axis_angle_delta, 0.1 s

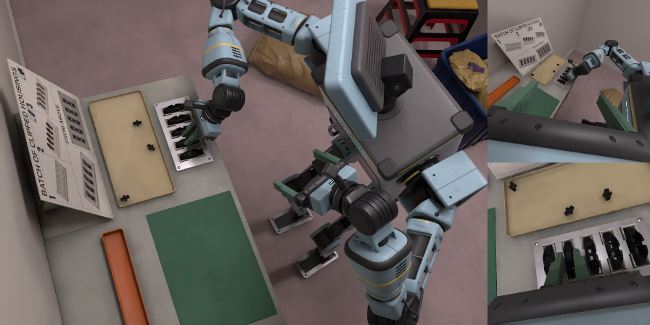R 477 -288 46, 54 -9 -84, -17 -99 0, 18. L 413 79 458, 15 -83 -54, -98 -19 2, 110. Base. Camera 891 389 1515, -32 -32 -89, -86 49 13

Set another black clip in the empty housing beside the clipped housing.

right position: 0.2 0.0 0.0; gripper: 1.2
left position: 0.1 0.0 0.0
base: 0.0 0.0 0.0
